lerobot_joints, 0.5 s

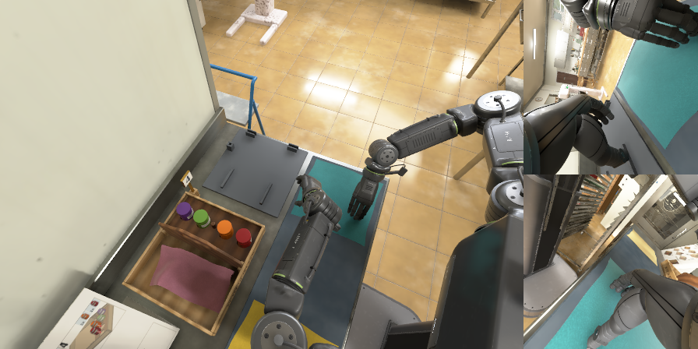R joints 66 83 -94 124 109 -50 -71, 321 -250 17, 0 0 -100, -9 100 0, 78, tips 12 -5 105, 18 84 105, 3 88 105, -11 83 102, -24 83 88. L joints 85 11 -96 98 48 -48 9, 504 -142 111, 50 2 -87, -9 100 -3, 50, tips 13 -8 104, 18 -70 105, 3 -71 105, -11 -71 102, -23 -73 92. Torso joints 757. Base. Camera 391 239 857, 29 -44 -85, -86 -51 -3
{"right_j1.pos": 66.4, "right_j2.pos": 83.4, "right_j3.pos": -94.4, "right_j4.pos": 124.0, "right_j5.pos": 108.7, "right_j6.pos": -50.0, "right_j7.pos": -70.9, "right_grip.pos": 97, "right_thumb_x.pos": 12.3, "right_thumb_y.pos": -5.0, "right_thumb_z.pos": 104.9, "right_index_x.pos": 17.7, "right_index_y.pos": 84.4, "right_index_z.pos": 105.4, "right_middle_x.pos": 3.0, "right_middle_y.pos": 87.6, "right_middle_z.pos": 105.3, "right_ring_x.pos": -10.7, "right_ring_y.pos": 83.2, "right_ring_z.pos": 102.2, "right_little_x.pos": -23.5, "right_little_y.pos": 83.3, "right_little_z.pos": 88.3, "left_j1.pos": 84.6, "left_j2.pos": 11.0, "left_j3.pos": -96.2, "left_j4.pos": 98.1, "left_j5.pos": 48.2, "left_j6.pos": -47.9, "left_j7.pos": 8.8, "left_grip.pos": 62, "left_thumb_x.pos": 12.5, "left_thumb_y.pos": -8.1, "left_thumb_z.pos": 104.3, "left_index_x.pos": 17.9, "left_index_y.pos": -70.3, "left_index_z.pos": 105.0, "left_middle_x.pos": 3.4, "left_middle_y.pos": -70.6, "left_middle_z.pos": 104.8, "left_ring_x.pos": -10.5, "left_ring_y.pos": -70.7, "left_ring_z.pos": 101.9, "left_little_x.pos": -22.7, "left_little_y.pos": -73.0, "left_little_z.pos": 92.0, "t1.pos": 756.7, "forward.pos": 0.0, "left.pos": 0.0, "turn_left.pos": 0.0}

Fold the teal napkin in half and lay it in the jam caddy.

{"right_j1.pos": 66.4, "right_j2.pos": 83.3, "right_j3.pos": -94.4, "right_j4.pos": 124.0, "right_j5.pos": 108.6, "right_j6.pos": -50.1, "right_j7.pos": -70.8, "right_grip.pos": 62, "right_thumb_x.pos": 13.0, "right_thumb_y.pos": 8.0, "right_thumb_z.pos": 106.1, "right_index_x.pos": 17.7, "right_index_y.pos": 77.4, "right_index_z.pos": 106.2, "right_middle_x.pos": 3.1, "right_middle_y.pos": 82.5, "right_middle_z.pos": 105.2, "right_ring_x.pos": -10.7, "right_ring_y.pos": 80.2, "right_ring_z.pos": 102.2, "right_little_x.pos": -23.4, "right_little_y.pos": 80.4, "right_little_z.pos": 90.0, "left_j1.pos": 84.6, "left_j2.pos": 11.0, "left_j3.pos": -96.2, "left_j4.pos": 98.0, "left_j5.pos": 48.2, "left_j6.pos": -47.8, "left_j7.pos": 8.8, "left_grip.pos": 62, "left_thumb_x.pos": 12.6, "left_thumb_y.pos": -7.8, "left_thumb_z.pos": 104.3, "left_index_x.pos": 17.9, "left_index_y.pos": -70.5, "left_index_z.pos": 105.0, "left_middle_x.pos": 3.4, "left_middle_y.pos": -70.0, "left_middle_z.pos": 104.9, "left_ring_x.pos": -10.5, "left_ring_y.pos": -70.9, "left_ring_z.pos": 101.9, "left_little_x.pos": -22.6, "left_little_y.pos": -72.9, "left_little_z.pos": 92.0, "t1.pos": 756.6, "forward.pos": 0.1, "left.pos": 0.2, "turn_left.pos": 0.0}
